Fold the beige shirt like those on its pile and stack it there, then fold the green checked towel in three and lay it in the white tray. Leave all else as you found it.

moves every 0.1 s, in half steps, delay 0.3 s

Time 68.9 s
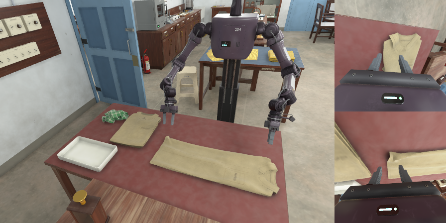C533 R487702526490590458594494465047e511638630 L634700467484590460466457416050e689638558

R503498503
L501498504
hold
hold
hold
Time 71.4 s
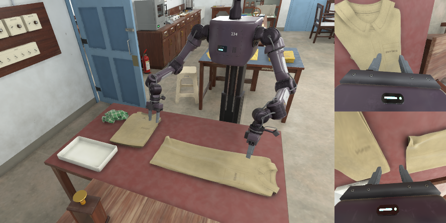C533 R463697525486594468584494446050e506638616 L593695436481594471447466422050e661638511

hold
hold
R528490490500498500500 L483490500503486503500
R554482478502496499500 L463484499505470507500
R563480475503496501500 L456480501505466509500
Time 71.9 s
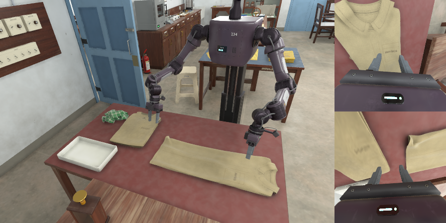C533 R463697524486594468584494446050e506638616 L593696436481594471447466422050e661638511

R563480475503496501500 L460480502505466509500
R563480475502496499500 L460480502505466507500
R563478475502496499500 L458480503507466506503
R563480475503496501500 L458480501507466508500
R561482475503496501500 L460480500505466509500
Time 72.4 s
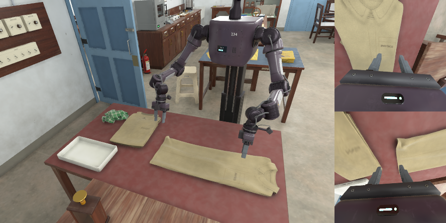C533 R479692517487594469586495448050e511641611 L582691436483594471476467409050e649641512

R561480475502496499500 L460480502505466507500
R561478475504496499503 L460480502505468507500
R554480478502496499500e534508453 L467484502505472507500
R546484481500496500500e583524454 L473486502504476505500
R542488487502498499500e599524457 L475486503504478505500
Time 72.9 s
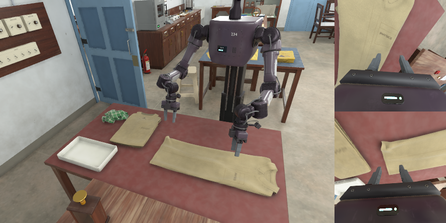C533 R494688511488595471587496451050e517643601 L571686435486595471506472404053e636641512

R550486486504498500500e582512463 L471484502504476505500
R557482481503496501500e562504471 L464482501505470507500
R560480478503496501500e547502478 L458480503505466509500
R560480478503496501500e536500487 L458480503505468507500
R541486485e517500500 L472486504502478506500
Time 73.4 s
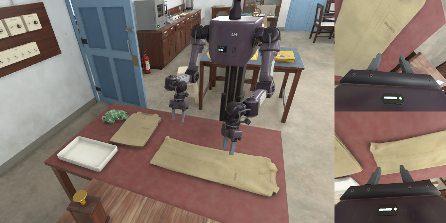C533 R507684505489596472589497454053e540648591 L562683435488595472531477408053e629639511

Re500504513
Re496506518 L500496504
Re496504518
Re495504517 L501498502
R501498502500500500500e495502515
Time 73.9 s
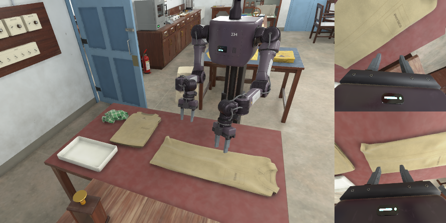C533 R518681501489596474590498456053e546649592 L555680435488596473550482415053e624637511

Re497502514
hold
R516494496 L491492503503492501500
R541486485500498500500 L471484502504476505500
R557480477503496501500 L458482503505468507500
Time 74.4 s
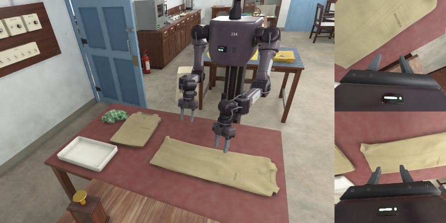C533 R518680501490596474590498456053e546650597 L555680435488596473550482415053e624637511

R561480475503496501500 L458482503505466507500
R547484483502496499500e499496485 L471484502504476505500
L490490502501490504500
L500496504
R511496500 L493496505501494502503
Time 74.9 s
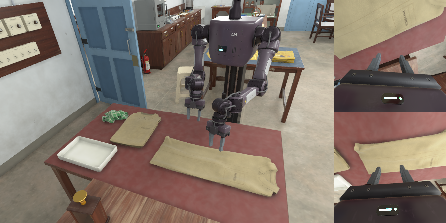C533 R530677495490596475591499458053e547649593 L546676435490596474569488429053e617633509

R536488487500498500500e493496488 L475488503503482503500
R554482478503496501500e495492474 L462482501505470507500
R559482476503496501500 L460480502505466507500
R552482479 L467484502505472507500
R529490491500498500500 L484490502501486504500
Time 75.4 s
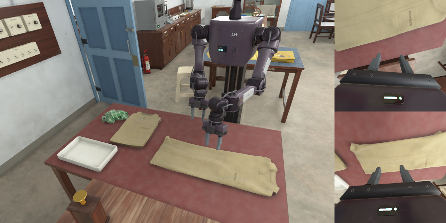C533 R538674492490597476592499460053e546649591 L541674434490596475580493440056e613630508

Re493496494 L496494506
R501498504 L500496506500500500500
Re489498498
hold
R514494497500500500503e493494486 L492494501501492502500
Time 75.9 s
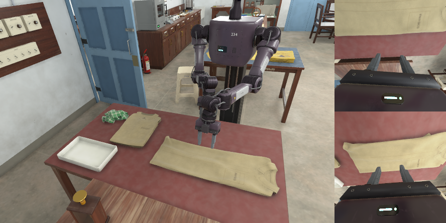C533 R545672489491597477592500462053e546647588 L536672434491597476587496451056e609626507

R541486485502498499500e500488470 L475486501504478505500
R543486484 L472486504504476505500
R523492492501498502500
L499496503
hold
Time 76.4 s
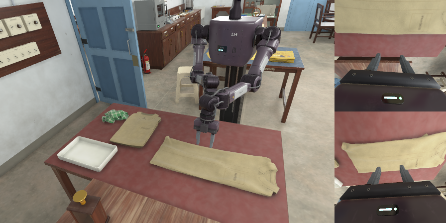C533 R551670487491597477593500463053e545646584 L532670434491597477592499461056e605623506

hold
hold
hold
R501502504 L501502504
R501510504e504510499 L501510504e497504497
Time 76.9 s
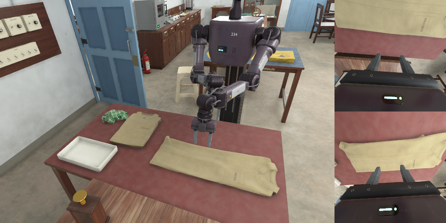C533 R552670486491597477593500463056e544645584 L531670434491597477593500463056e605622506

R499520503e505522496 L501520504e497518497
R499532503e502534495 L501532504e497528497
R501542502e501538497 L501540504e497532497
R501550502e502540499 L501550502e497534497
R501548502e502540499 L501548502e497534497
R501540502e501540497 L501540504e497534497
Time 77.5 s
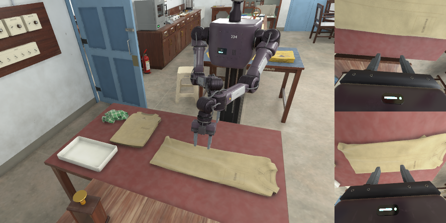C533 R552676486491597477593500463056e545653584 L531676434491597477593500463056e605629506

R500538504e500540496 L501536504e497534497
R500538504e500540496 L501538504e497534497
R501538502e502540495 L501538504e497534497
R501538502e502540495 L501538504e497534497
R501540502e503540497 L501538504e497534497
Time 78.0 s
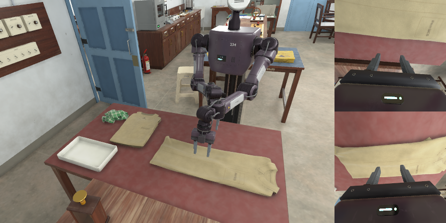C533 R552689486491597478593500463056e545664584 L531689434491597477593500463056e605641506

R501540502e501540497 L501538504e497534497
R501540502e500540496 L501540504e497534497
R499540503e500540496 L501540504e497534497
R499540503e501540497 L501540502e497534497
R501540502e501540497 L501538502e497534497
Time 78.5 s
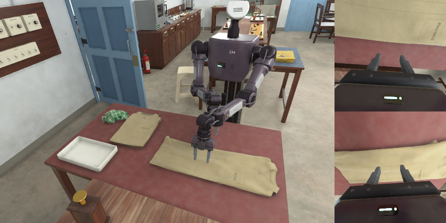C533 R552701486491597477593500463056e545676584 L531700434491597477593500463056e605653507

R501538504e502540495 L501536504e497534497
R501530504e502538493 L501528504e497534497
R501518502e502530493 L503520503e497526497
Re502512493
hold
